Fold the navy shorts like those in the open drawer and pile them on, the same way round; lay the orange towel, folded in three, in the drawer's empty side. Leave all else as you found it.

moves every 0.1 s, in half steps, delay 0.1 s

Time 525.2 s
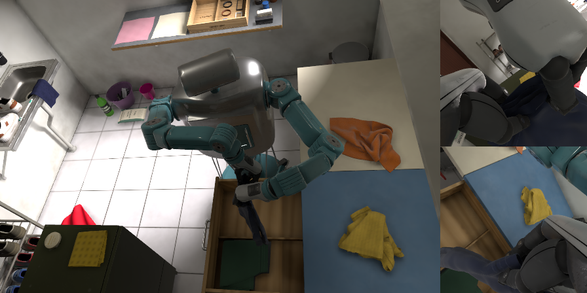C553 R464751390461590478592539496000t515536625i522550626m508550626e397715425 L463754374470595508595530505000t523456622i521441626m505451623e533758415

R499532502e494530490 L499532502e496548486
R499534502e495532488 L499534502e495550484
R499538502e493536487 L500536500e493556483
R501532503e495534488 L501532503e490556481
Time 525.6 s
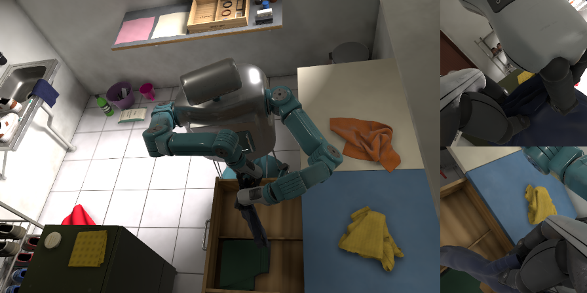C553 R463757390461590478592539496000t515536625i522550626m508550626e395720423 L463760375470595508595530505000t523456622i521441626m505451623e533766413

R501520503e498528492 L501520503498500499500e488546480
R500506504e499512497 L500504504e489524487
Re500502500
R501496503
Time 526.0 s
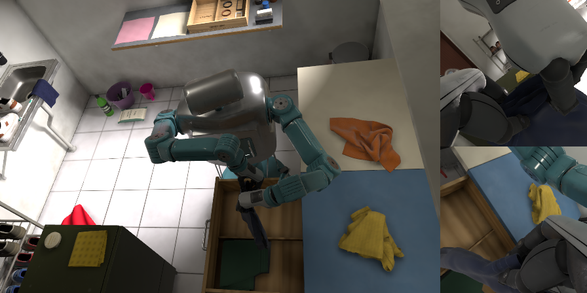C553 R463762391461590478592539496000t515536625i522550626m508550626e395725422 L463764375470595507595530505000t523456622i521441626m505451623e531776409

hold
hold
hold
hold
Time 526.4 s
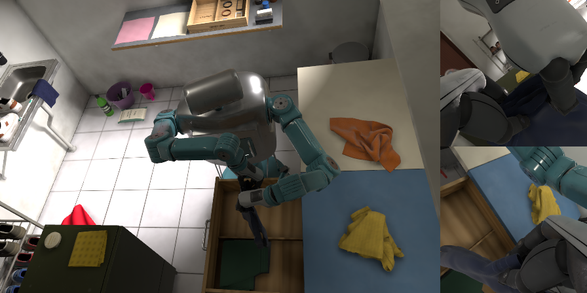C553 R464762391461590478592539496000t515536625i522550626m508550626e395725422 L463764375470595507595530505000t523456622i521441626m505451623e531776409

R500502500498500499500
hold
hold
hold
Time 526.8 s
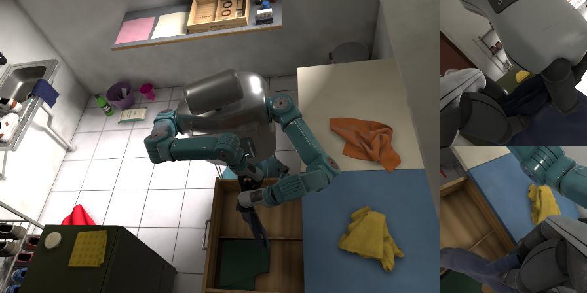C553 R464762391462590477592538496000t515536625i522550626m508550626e394725422 L463764375470595507595530505000t523456622i521441626m505451623e531776409

hold
hold
hold
hold
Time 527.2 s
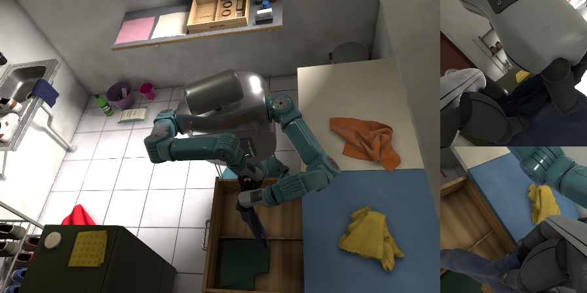C553 R463762391462590478592538496000t515536625i522550626m508550626e394725422 L463764375470595507595530505000t523456622i521441626m505451623e531776409

hold
hold
hold
hold
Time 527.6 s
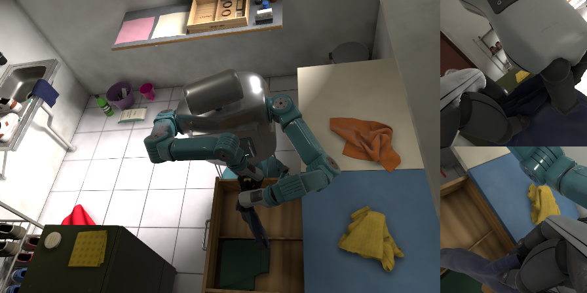C553 R463762391462590478592538496000t515536625i522550626m508550626e394725422 L463764375470595507595530505000t523456622i521441626m505451623e531776409

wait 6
Le506494501
Le521480507
Le535466512
Le539460516
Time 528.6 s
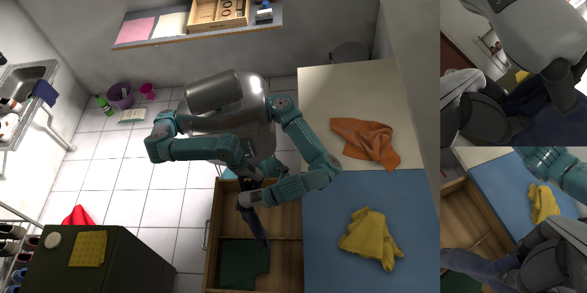C553 R463762391462590478592538496000t515536625i522550626m508550626e394725422 L463764375470595507595530504000t523456622i521441626m505451623e533774410

Le534458516
Le530456516
Le527458517
Le522458514
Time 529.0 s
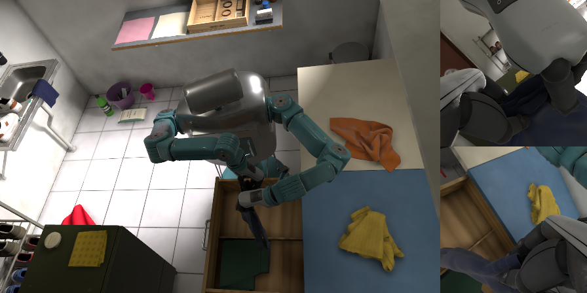C553 R463762391462590478592538496000t515536625i522550626m508550626e394725422 L463764375470595507595530505000t523456622i521441626m505451623e541763414

Le519456515
R500498500 Le516456516
hold
Le503488504
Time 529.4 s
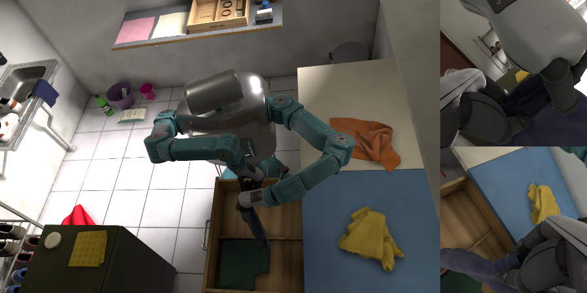C553 R463762391462590478592538496000t515536625i522550626m508550626e394725422 L463764375470595507595530505000t523456622i521441626m505451623e544756416

hold
hold
hold
hold
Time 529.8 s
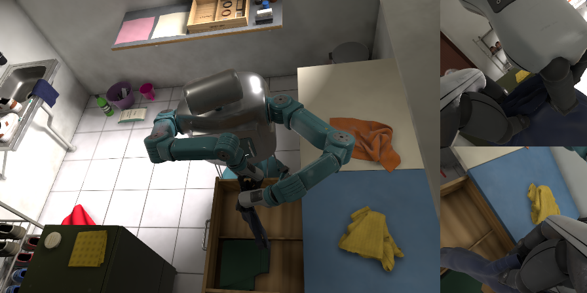C553 R463762391462590478592538496000t515536625i522550626m508550626e394725422 L463764375470595507595530504000t523456622i521441626m505451623e545754417

hold
R500502491 L500502491
R502504480499502502500 L502504480500502500500
R504506472 L502506471
R504508468 L502506467498502499500
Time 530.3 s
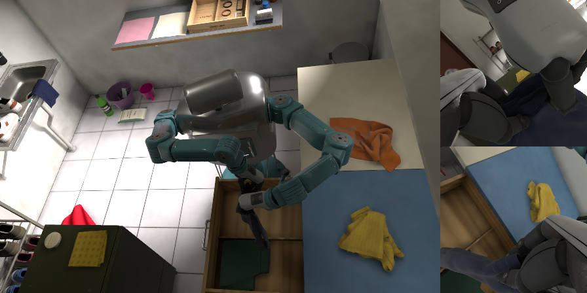C553 R464762388461589478592539495000t515536625i522550626m508550626e396726421 L463765372470595507595530504000t523456622i521441626m505451623e543755416

R505508466498502499500 L502508467
R505508466 L502508467498502499500
R505508466497502501500 L503506465
R504506463 L503506465
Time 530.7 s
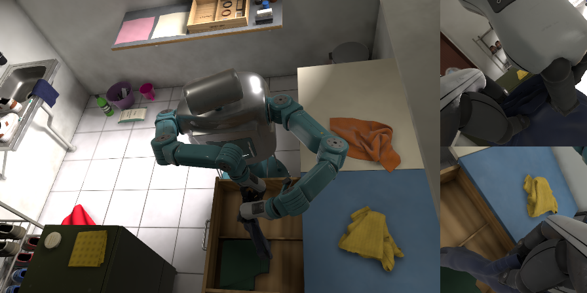C553 R465764381461589478592539494000t515536625i522550626m508550626e399728421 L463766365470595507596529502000t523456622i521441626m505451623e538755413

R504506463497502501500 L503508465498502499500
R503508465 L503508465
R503508465 L503506465497502501500e470492488
R504508468497502501500 L502506467e470490488
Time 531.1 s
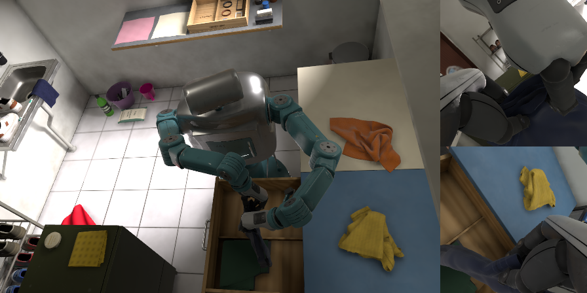C553 R465766372460589477592539493000t515536625i522550626m508550626e407732421 L464768357470595507595530501000t523456622i521441626m505451623e531755409

R505506471 L502504471
R504504475 L502504476
L501502485
R500500496 L500500496
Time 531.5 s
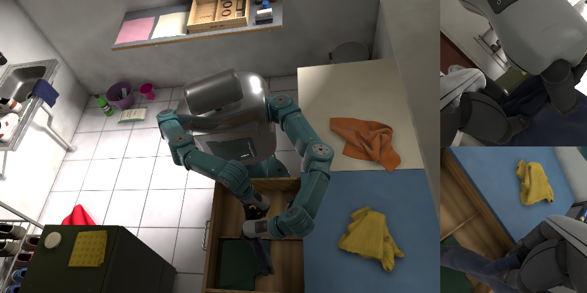C553 R466767367460589477592539492000t515536625i522550626m508550626e414735423 L464769351470595506595530500000t523456622i521441626m505451623e525754407

hold
R500500500
hold
L500500500500502500500
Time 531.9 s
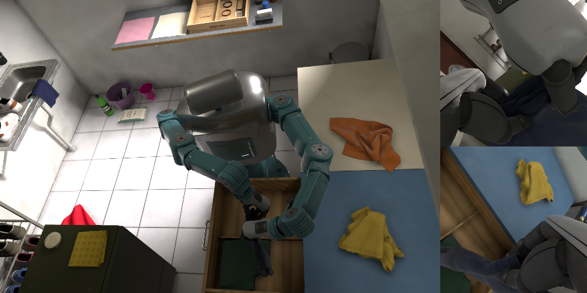C553 R466767367460588477591539492000t515536625i522550626m508550626e413735423 L464769351470595506595530500000t523456622i521441626m505451623e525754407

hold
hold
hold
hold
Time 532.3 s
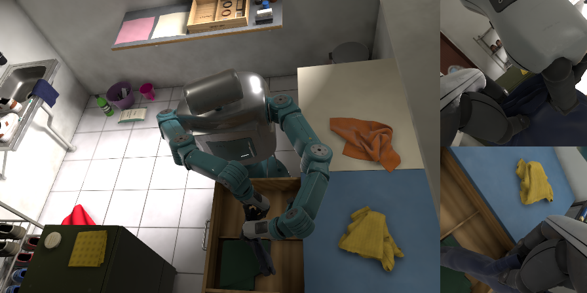C553 R466767367460588476591539492000t515536625i522550626m508550626e413735423 L464769351470595506595530500000t523456622i521441626m505451623e525754407

hold
R499498502
hold
hold
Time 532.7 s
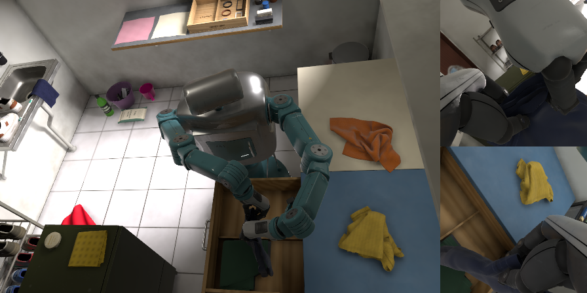C553 R466767367460588476591539491000t515536625i522550626m508550626e413735423 L464769351470595506595530500000t523456622i521441626m505451623e525754407

hold
hold
hold
hold
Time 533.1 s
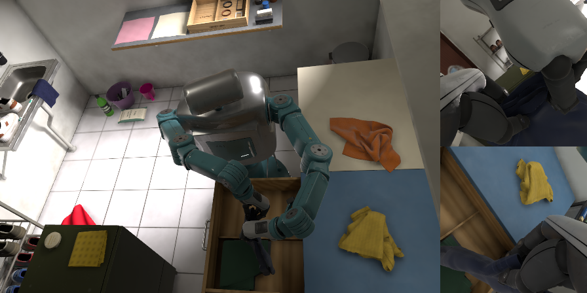C553 R466767367460588476592539491000t515536625i522550626m508550626e413735423 L464769351470595506595530500000t523456622i521441626m505451623e525753407

hold
hold
hold
hold
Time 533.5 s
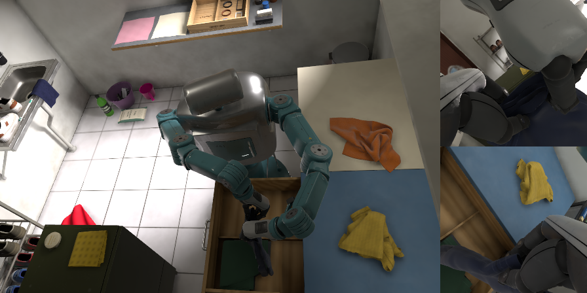C553 R466767367460588477592539491000t515536625i522550626m508550626e413735423 L464769351470595506595530500000t523456622i521441626m505451623e525753407

hold
hold
hold
hold
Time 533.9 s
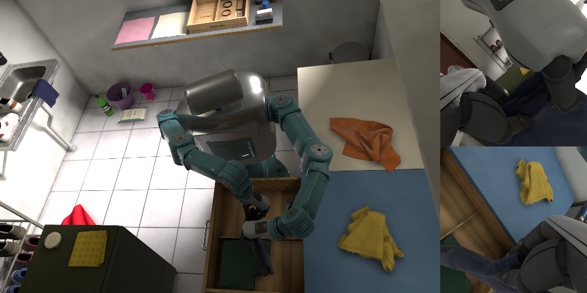C553 R466767367460588477592539492000t515536625i522550626m508550626e413735423 L464769351470595506595530500000t523456622i521441626m505451623e525754407

hold
hold
hold
hold
hold
